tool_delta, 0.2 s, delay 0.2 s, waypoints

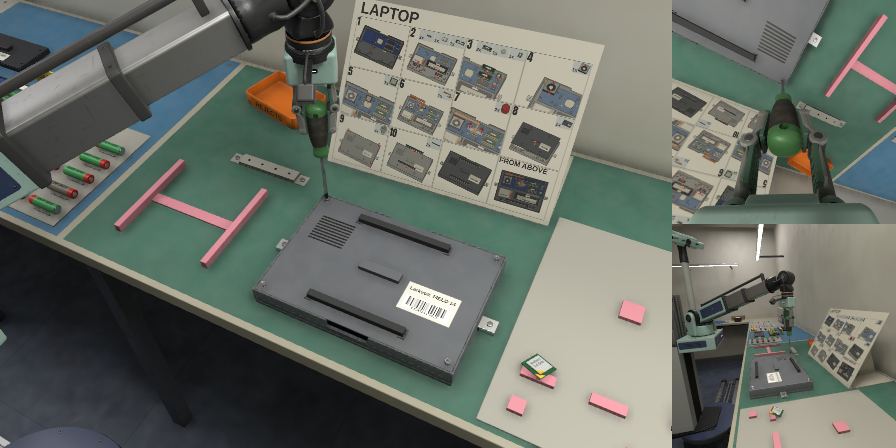R -64 618 775, 0 100 0, -100 0 0, 31. Base. Camera 820, -4 74 67, 100 6 0

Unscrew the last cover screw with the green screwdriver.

R502501501500500416491 B500499500
